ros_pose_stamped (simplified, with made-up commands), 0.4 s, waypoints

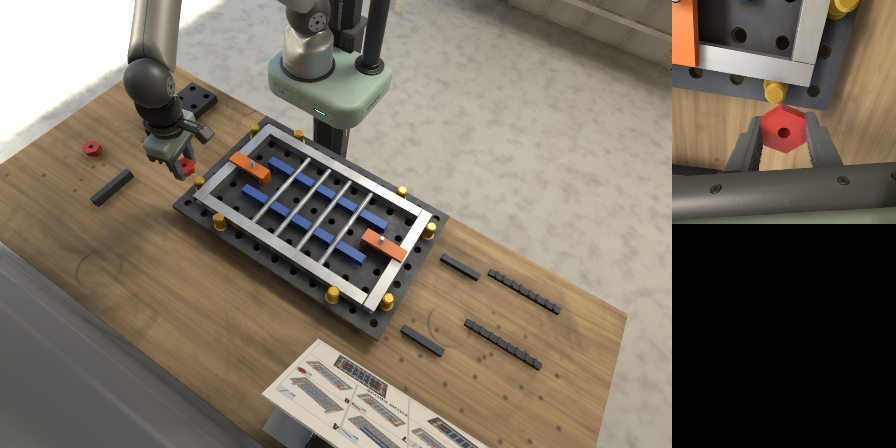R 556 40 123, 1 -1 -100, 96 27 1, 37. Base. Camera 829 557 807, -44 -22 -87, -55 83 7
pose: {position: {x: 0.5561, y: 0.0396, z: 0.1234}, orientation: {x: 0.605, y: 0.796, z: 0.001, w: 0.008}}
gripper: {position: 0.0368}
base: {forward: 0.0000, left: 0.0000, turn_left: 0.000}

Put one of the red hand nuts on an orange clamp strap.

pose: {position: {x: 0.4745, y: 0.1034, z: 0.1376}, orientation: {x: 0.455, y: 0.890, z: -0.001, w: 0.004}}
gripper: {position: 0.0270}
base: {forward: 0.0000, left: 0.0001, turn_left: 0.000}
